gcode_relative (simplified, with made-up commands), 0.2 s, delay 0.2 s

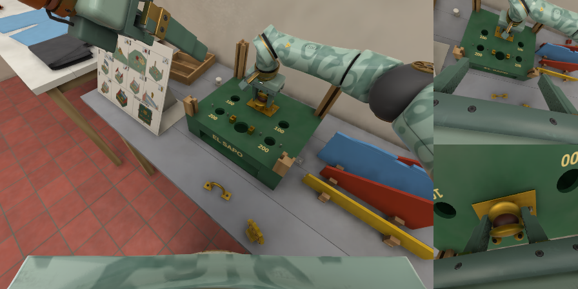R 616 -162 149, 17 -14 -98, 65 76 0, 47. L 394 71 445, 51 -53 -68, -63 -76 12, 110. Base. Head 0 54. Camera 117 0 571, 58 0 -81, 0 -100 0

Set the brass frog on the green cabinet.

T1 G91 G1 X-0.3 Y0.1 Z-0.6 A0.0 B0.0 C0.0 S63.1
